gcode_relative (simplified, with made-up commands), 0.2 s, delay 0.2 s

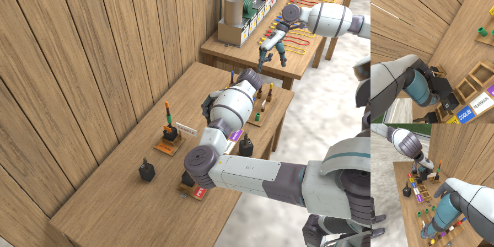R 547 -461 291, -27 22 -94, 65 76 0, 74, tips 22 -6 153, 21 122 155, 8 54 93. L 654 -105 196, 1 48 -88, -100 3 0, 44, tips 21 -23 153, 30 -87 154, 5 -88 154. Base. Camera 150 735 1242, 42 -52 -74, -82 -57 -7

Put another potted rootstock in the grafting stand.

T1 G91 G1 X0.0 Y0.0 Z0.0 A0.0 B0.0 C0.0 S74.0
T2 G91 G1 X-1.8 Y-2.9 Z-18.4 A0.0 B0.0 C0.5 S29.8
